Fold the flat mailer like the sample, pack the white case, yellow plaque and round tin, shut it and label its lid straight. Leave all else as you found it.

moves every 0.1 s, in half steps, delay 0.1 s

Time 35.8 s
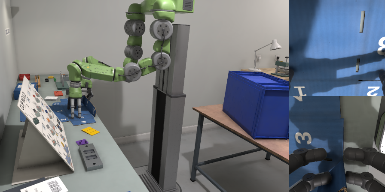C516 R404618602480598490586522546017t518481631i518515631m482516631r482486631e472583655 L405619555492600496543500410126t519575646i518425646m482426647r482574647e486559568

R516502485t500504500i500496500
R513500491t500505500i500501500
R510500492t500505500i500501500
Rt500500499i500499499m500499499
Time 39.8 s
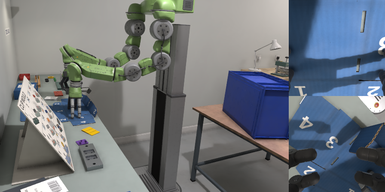C516 R386603602511599495586488451048t518468631i518532631m482532631r482468631e442561641 L405619555492600497542500409126t518574647i518427647m482426647r482574647e486559568

R456508487504572482500 Lt501492503
R456512487504572482500
R458534486502566484500 Lt501492502
R463558485503554488500
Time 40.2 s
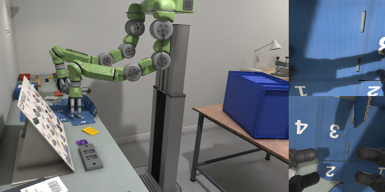C516 R377606599521597490547481414048t518468631i518532631m482532631r482468631e431554639 L405619555492600497542500409126t519574647i518427647m482426647r482574647e486559568

R476570488501532494500 Li500510504
R488566491500512500500
R497542495 Lt500492503
Li500510503
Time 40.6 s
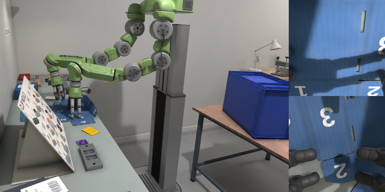C516 R372619597524596486527480406048t518468631i518532631m482532631r482468631e427554638 L405619555492600497542500409126t519574646i518427647m482426647r482574647e486559568

R500502500
hold
R500502500
R500508498 Li500509503
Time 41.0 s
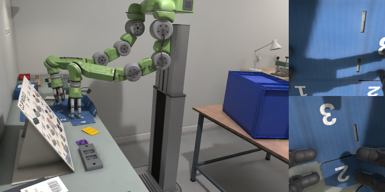C516 R372620597523596486528480406048t518468631i518532631m482532631r482468631e427555638 L405619555492600497542500409126t518575646i518427647m482426647r482574647e486559568

R503514497498500500500
R504510493496500499500
R504504491496500499500
R507504489494500499500
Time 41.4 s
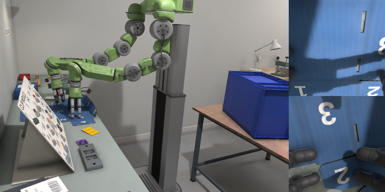C516 R372621596523596485528478406048t518468631i518532631m482532631r482468630e427555638 L405619555492600497542500409126t518574646i518427647m482426647r482574647e486559568

R507502489494500499500
R506500493493500496500 Lt501492503i500508503
R505498495491500496500r500502501
R504492499488500497500
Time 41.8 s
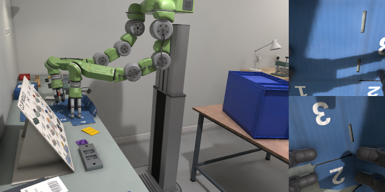C516 R373621594523595480527474407048t518468631i518532631m482532631r482465630e428556639 L405619555492600497542500409126t518575646i518427647m482426647r482574647e486559568

R502486499486500499500r500505501 Li500508502
R503476495485500501500
R507468489487502501500r500507499
R510466484489502502500 Li500507503
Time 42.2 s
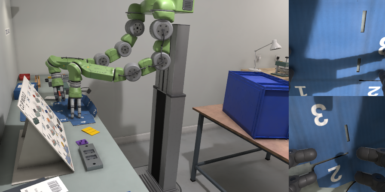C516 R373617594523593472527466410048t518468631i518532631m482532631r482463632e430557642 L405619555492600497542500409126t519575646i518427646m482426647r482574647e486559568

R513466479488500499500r500510498
R515472473484500498500r500511498
R517478471482498498500r500512498
R518486469480496497500r500511499
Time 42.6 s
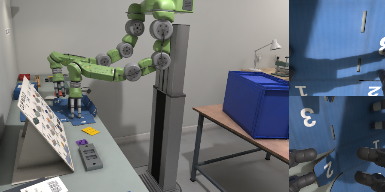C516 R375609591522590463527458413048t518468631i518532631m482532631r482466629e432558643 L405619555492600497542501409126t519575646i518427647m482426647r482574647e486559568

R515490473481496495500r500508501 Li500506502
R501492494495500495500r500502502
R488496518511502497500r500498503 Li500506502
R476518540519500496500r500496503
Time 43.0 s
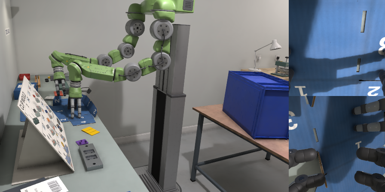C516 R376606588524587458527452416048t518468631i518532631m482532631r482476629e432557643 L405619555492600497542500409126t519574647i518426647m482426647r482574647e486559568

R474540549521498497500r500494502
R483532535515498497500r500494501 Li500506503
R493512513r500496500
hold
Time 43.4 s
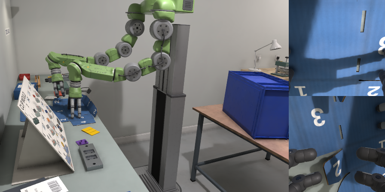C516 R372612596526591468526462411048t518468631i518532631m482532631r482470631e428555643 L405619555492600497542500409126t519574647i518426647m482426647r482574647e486559568

hold
R503512495506500501500 Lt500493502
R505526489512498503500 Li500506502
R502538492514498503500
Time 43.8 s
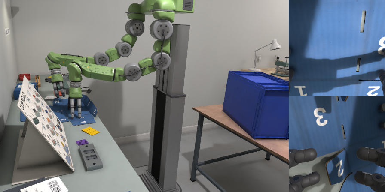C516 R373614596526592471527464410048t518468631i518532631m482532631r482468631e428555642 L405619555492600497542500409126t519574647i518426647m482426647r482574647e486559568

R501540496516500504500
R504526491508500502500
R509506480496500501500
R506482477487496503500 Lt500493503
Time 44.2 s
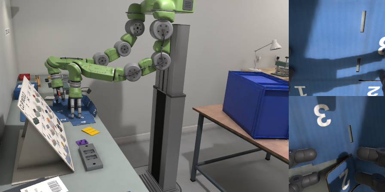C516 R373620594524594478528471408048t518468631i518532631m482532631r482468631e428556639 L405619555492600497542500409126t519574646i518426647m482426647r482574647e486559568

R501468478484492506500 Li500505502
R499460471482490508500
R501460463481488510500
R504466456482488508500
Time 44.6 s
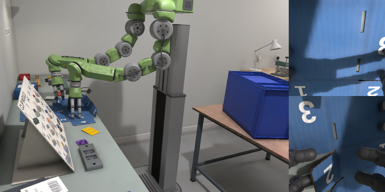C516 R374613588521592468535462414048t518468631i518532631m482532631r482468631e430557640 L405619555492600497542500409126t518574647i518426647m482426647r482574647e486559568

R510476451482488506500r500500499
R517490446487492501500 Lt500494502
R521502445
R522520450507500504500 Li500505501
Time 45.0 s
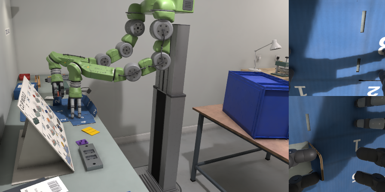C516 R376609577521589460542455421049t518467631i518532631m482532631r482468630e431557637 L405619555492600497543500409126t518574647i518426647m482426647r482574647e486559568

R523536454518500511500
R519544463521500513500
R513544472520500511500
R508532485513502507500 Li500504502
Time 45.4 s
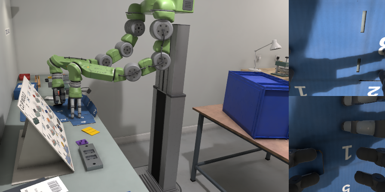C516 R380615569516594469544466417048t518468631i518532631m482532631r482468630e434557631 L405619555492600496543500410126t518574647i518426646m482426647r482574647e486559568

R503514495
R502506500500500500500
Li500505503
Rr500500501
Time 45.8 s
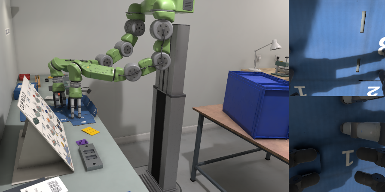C516 R381619568513596475545472415048t518468630i518532631m482532631r482468630e435557629 L405619555492600496543500410126t518574647i518426646m482426647r482574647e486559568

Rt500500501
R500500502t500498504i500503504m500503504r500497505 Lt500494501i500505501m500503500r500497500
R495478513495500497500t500493511i500507511m500508511r500491513 Lt500491500i500509500m500508500r500491500
R487454530493500496500t500485517i500512515m500513515r500483518 Lt500487500i500512500m500512500r500488500
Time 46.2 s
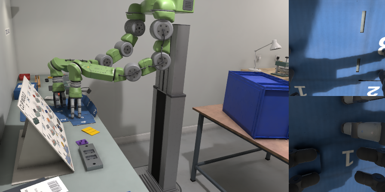C516 R381618568513596475545472415051t518467632i518534633m482534633r482467633e435557630 L405619555492600497543500410126t518574646i518426646m482428647r482572647e486559568

R477448546498500500500t500481512i500516511m500516511r500476514 Lt500486501i500514501m500511500r500489500
R474454556505500503500t500487505m500512505 Lt500484502i500517502m500512500r500488500
R486456556517502514500r500494500e513506513 Lt500484503i500519503m500514501r500487501
R506452551525502525500t500499499m500502500r500504498e535520508 L508518502t500485503i500520503m500514501r500487501
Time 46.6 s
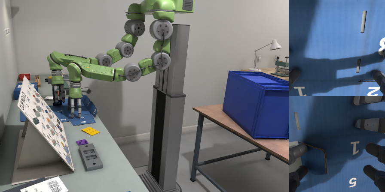C516 R376608578511596475545473415086t518448648i518551646m482551646r482442649e435557634 L405619555492600496543500410126t518570644i518428643m482438646r482560646e486560568

R546458540525502531500e566538510 L509504498500498500500t500486502i500520503m500514500r500487500
R578476527524502530500r500503498 L510484494t500486502i500519503m500513500r500488500
R570524515518502521500r500501499 L511464490t500489501i500518502m500512494r500488494
R545566509510500511500 L511444488500502502500t500493500i500514498m500513488r500488488
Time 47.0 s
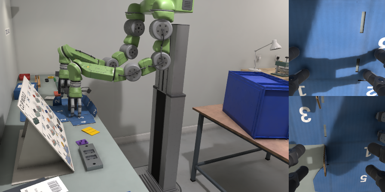C516 R385602586490599491547497412087t518448647i518552646m482552646r482448647e450566638 L406617554493600496544500410093t518556646i518447646m482454646r482546646e487558568

R519576505 L522444487498512501500t500494500i500513492m500512485r500489485
R505562503 L530450485496524499500t500492500i500513487m500504493r500496493
R501544502 L541460483494534499500t500489496i500507491m500502495r500498495
R504532501500500502500 L548468481494540501500t500488491i500504493m500501498r500499498
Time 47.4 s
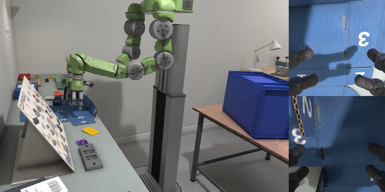C516 R389616587488599494547501412087t518448647i518552646m482552646r482448647e454570640 L411606551491600495532498405066t518547646i518465636m482467633r482533633e492557568

R504522501 L554478480494544501500t500489488i500502496
R506522501 L556486481494548499500t500495492
R503522503 L555494484495548497500t500497495i500501498
L554498490493548496500t500498496
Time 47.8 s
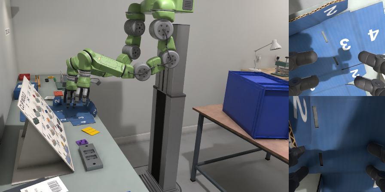C516 R389618586487599492547500412087t518447646i518550645m482552646r482448647e454570640 L422602547489599494500494400051t518535634i518468631m482468631r482532631e502559569

Ri500502502 L550498496493548496500t500493500i500510497m500510497r500490497
Ri500503502 L551500500493548494500t500501501i500500499m500499500r500500499
L552504506494548492500t500499500i500501500m500501500r500499500
Rt500501501i500503502 L553506511494548490500t500501497i500495501m500495501r500505501
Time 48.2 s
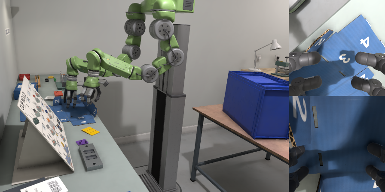C516 R388618586487599493547499412087t518448646i518551646m482552646r482448647e454570640 L434601547489599493465490407044t518532634i518472629m482471630r482528629e512561571

Ri500503502 L552506515494548490500i500497501
L552508517494548490500
Ri500503502 L552512517492546490500e543514510
Ri500504502e508512502 L550516516494544490500e541516510
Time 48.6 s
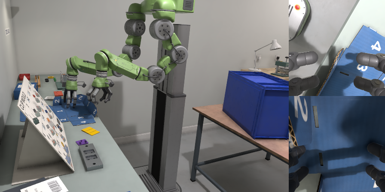C516 R388618587487599493547499412086t518448647i518551646m482552646r482448647e454571640 L445603550493599491434489426047t518531630i518468630m482468630r482532630e522564574

L546526515494542490500
L540536514496538491500
L531542509496528493500
L519544507497518495500
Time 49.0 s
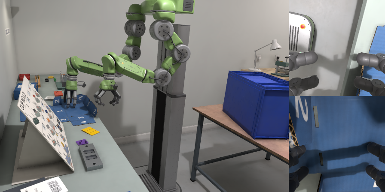C516 R388618587488599492547499412086t518448647i518551647m482552646r482448647e454571640 L455609553496599489415491448047t518531630i518468630m482468630r482532630e530567575

Rt500499500i500505501 L509546504499510498500
L501544502
L500528500
hold
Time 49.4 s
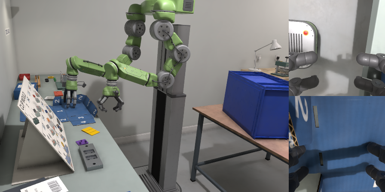C516 R388618587488599492547499412086t518448647i518551647m482552646r482448647e454571640 L457618554497599488412491454047t518531630i518468630m482468630r482532630e533570576

Ri500506501
Ri500506500
hold
Rt500499499
Ri500506500 L496500499
Ri500507501 L494502499
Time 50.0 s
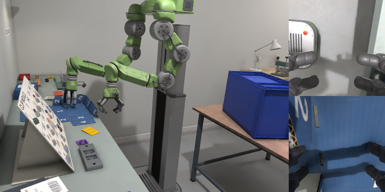C516 R388618587488599492547499412087t518448646i518551646m482552646r482448647e454571640 L457618554496599488412491454047t518531630i518468630m482468630r482532630e533570576

Rt500499500 L494502499
hold
Rt500499501
hold
Rt500498501 L488500491501500502500t500496500i500505500m500505500r500495500
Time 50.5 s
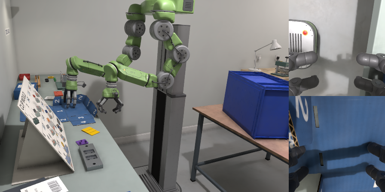C516 R388618587488599492547499412087t518449646i518551647m482552646r482448647e454571640 L456618554496599488412491454047t518531630i518468630m482468630r482532630e532570576

L462502477501502506500
Ri500508500 L444502468500502508500t500495500i500505500
L439502473500500510500t500495500i500505500m500505500r500495500
L441502482502500511500i500505500m500505500r500496500
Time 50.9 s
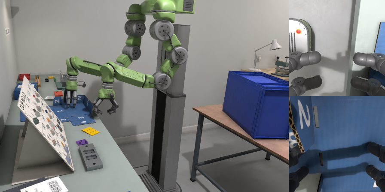C516 R388618587487599492547499412087t518448647i518551647m482552646r482448647e454571640 L447618549491599488412486454036t518526630i518474630m482473630r482526630e525572574

L440500492502500509500i500505500r500496500
L441500506502500509500t500498500i500505500m500504500r500496500
L443498523503500511500t500498500i500505500m500504501r500496501
L452498536502500511500t500497500i500505500m500504501r500496501
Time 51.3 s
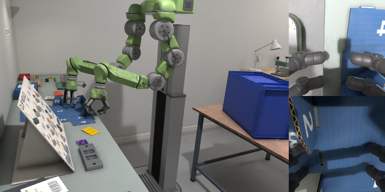C516 R388618587487599493547499412087t519448647i518551646m482552646r482448647e454571640 L435618550484598490413481454027t518523631i518480630m482478630r482520630e518573573

Ri500509501 L463500543t500496500i500505500m500505500r500496501
L475502545499502504500t500496500i500505500m500505500r500495500
L483502543t500496500i500505500m500505500r500500499
Rt499497500 L489502536t500496500i500505500m500505500r500501500
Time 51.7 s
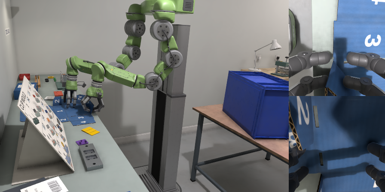C516 R388618587488599492547499412087t519449647i518551647m482552646r482448647e454571640 L429618559481598490414478455017t518518631i518486630m482484631r482516631e515573573

Ri500509500 L493502527t500496500i500505500m500505500
L498502518t500496500i500500501m500505500
Ri500510500 L500502508t500496500i500499500
Rt500498499 L501502502t500496500
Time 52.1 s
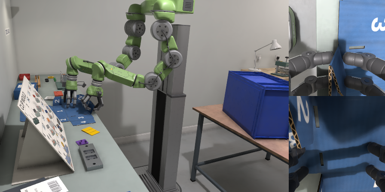C516 R388618587488599492547499412088t518448647i518552647m482552646r482448647e454571640 L428618563480597490414478455010t518513631i518488631m482489631r482518631e515572573

Lt500500499i500504498m500502498r500497498
Lt500499498i500508497m500506497r500493497
Ri500509500 Lt500497497i500512494m500510494r500489495
Rt501499500 Lt500494496i500511493m500511493r500488494
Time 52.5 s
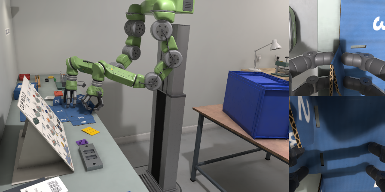C516 R388618587488599492547498412089t518447646i518552647m482552646r482448647e454571640 L428619563480598490414478455002t518511629i518492629m482492629r482515630e516573573

Rt501499501 Lt500496497i500509494m500509494
L500500500500500500500
Rt501500501 Lt500497498i500505497m500506496r500492496
Ri500509499 Lt500499500i500502499m500502499r500497499
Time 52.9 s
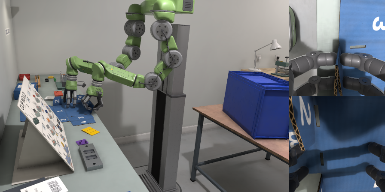C516 R388618587488599492548499412089t519447647i518552647m482552646r482448647e454571640 L428619563480597490414477454001t518510628i518494628m482493629r482515630e516573573

Lt500501500i500499500m500499500r500501500
Li500498500m500498500
Lt500502500i500498500m500498500r500502500
Lt500503500i500497500m500498500r500503500
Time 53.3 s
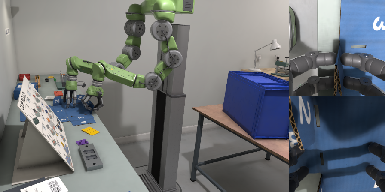C516 R388618587487599493548500412089t519447647i518553646m482552646r482448647e454571640 L428618563480597490414478455004t518512628i518492629m482491629r482516630e516573573

Rt500501500i500508501 Lt500506500i500493500m500493500r500506500
Lt500512502i500486501m500485501r500513500
Lt500516502i500481501m500481501r500520503
Lt500514503i500483502m500483501r500522506
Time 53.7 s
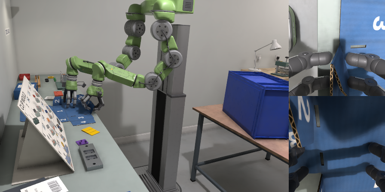C516 R388618587488599492548499412089t518447646i518553646m482552646r482448647e454571640 L428618563480597490414478455029t518524630i518479630m482479630r482529631e516573573

Li500489501
Lr500502503
L500500498r500495501
L505498495t500500499r500493500
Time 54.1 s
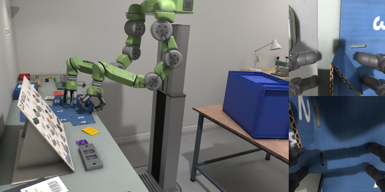C516 R388618587488599492548499412089t518447646i518553646m482552646r482448647e454571640 L428618563480597490414478455048t518532632i518469631m482468630r482541636e516573573

Rt500501501i500507501 L508496492r500494500
Rt500502501 L510488492500500498500
L512476493503500497500r500496499
R506524499t500502500 L513462489503500495500r500498499
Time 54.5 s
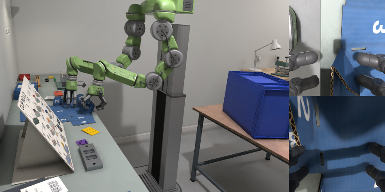C516 R388618587487599492547499412089t518447647i518553646m482552646r482448647e454571640 L430615562481598491413479455048t518532631i518468631m482468630r482535636e517572573

L511454482504496491500r500501500
L492448463513482491500r500501500
L474450444519462490500
L464460438521444489500r500499499
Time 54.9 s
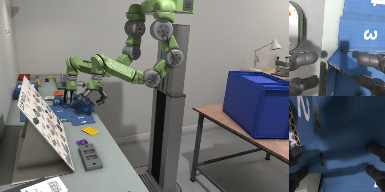C516 R388618587487599492547499412089t518448647i518553647m482552646r482448647e454571640 L430605555488599497420488442048t518532631i518468631m482468630r482535636e509566571

L460476443520434486500r500498497
L459492455518430486500r500497495
Ri500506501 L461502466514426485500
Rt500503500 L464506471512426484500
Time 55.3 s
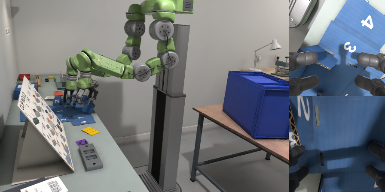C516 R388618587488599492547499412089t518447647i518553647m482552646r482448647e454571640 L422602546498600507458505409048t518532631i518468631m482468630r482532631e495556565

L464508469512426486500
Re510506502 L464508469513426487500e450476469
L464508469513426487500
L464508469513428487500
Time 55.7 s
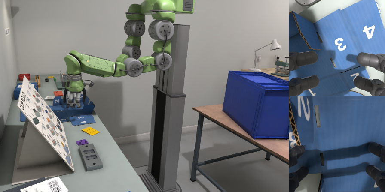C516 R388618587488599492547499412089t518447646i518553647m482552646r482448647e454571640 L414604540502599517512516402048t518532631i518468631m482468630r482532631e484550558

Rt501503501 L464512469513428487500
L464534471511434488500
L467558474509446490500
L475570484505468495500
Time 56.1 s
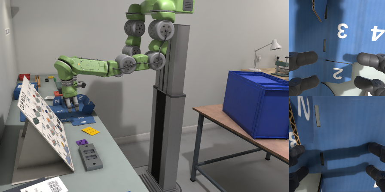C516 R388618587488599492548499412089t519447647i518552647m482552646r482448647e454571640 L407610534502596526557521420048t518532631i518468631m482468630r482532631e475546551

L485566492
Rt500504500i500506501 L494542499500498502500
L498516501
hold
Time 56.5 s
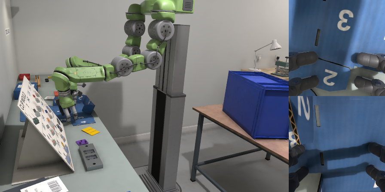C516 R388618587488599492548499412089t519447647i518553647m482552646r482448647e454571640 L405619533501596528561521424048t518532631i518468631m482468630r482532631e473549549

Ri500505500
hold
hold
L502502499
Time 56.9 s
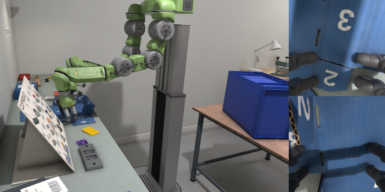C516 R388618587488599492548499412089t519448646i518553646m482552646r482448647e454571640 L405619534501596527561521424048t518532631i518468631m482468630r482532631e473549550

hold
Rt500504501i500504501
hold
Ri500504502
hold
Rt500505500i500504502 L498504500
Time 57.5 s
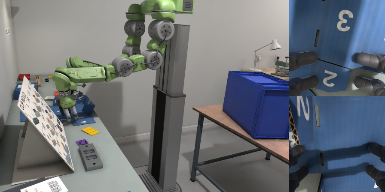C516 R388618587488599493548499412089t518447647i518552646m482552646r482448647e454571640 L405620534501596527561521424048t518532631i518468631m482468630r482532631e473549550

L498512501498500500500
L495514505
L494508509502498500500
L493502511503498503500
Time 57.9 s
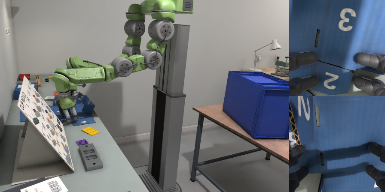C516 R388618587488599492548499412089t518448646i518553647m482552646r482448647e454571640 L404621535500596527561521424048t518532631i518468631m482468630r482532630e473550550

Ri500503501 L495502511505500503500
L496500507505500503500
L499500504507500504500r500498501
L500496502509500506500r500496501
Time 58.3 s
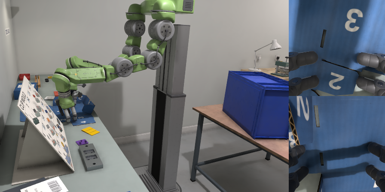C516 R388618587488599492548499412088t518448646i518552647m482552646r482448647e454571640 L403621536498595530561525425048t518532631i518468631m482468630r482535630e473550550

L500488500510500511500
L499480504509500513500r500495500
L496470507508498510500r500493499
Rt500504501 L493466513506498510500
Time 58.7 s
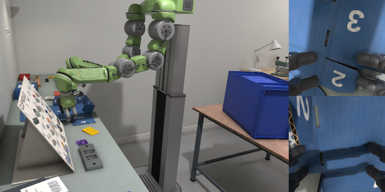C516 R388618587488599492548499412087t518448646i518552647m482552646r482448647e454571640 L403617537491593535559534427048t518532631i518468631m482468630r482534631e477551550

L492464517506498510500r500496499
L491468520508500510500r500501500
L489474520509502513500
L489480520511502515500r500502500
